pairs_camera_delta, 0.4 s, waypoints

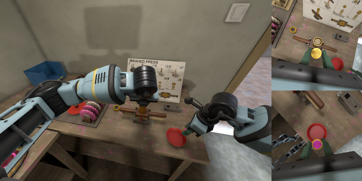R 238 185 487, -20 65 73, 65 -47 59, 35. L 36 55 501, 4 40 92, 100 5 -7, 35. Base. Camera 1369, 0 -78 -63

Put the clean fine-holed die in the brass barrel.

R: position x=+0 y=+0 z=+0 grip=-13 | L: position x=+1 y=-5 z=+8 rotation rx=+0.0 ry=+0.1 rz=+0.0 grip=-13 | base forward=+0 left=+0 turn_left=+0.0
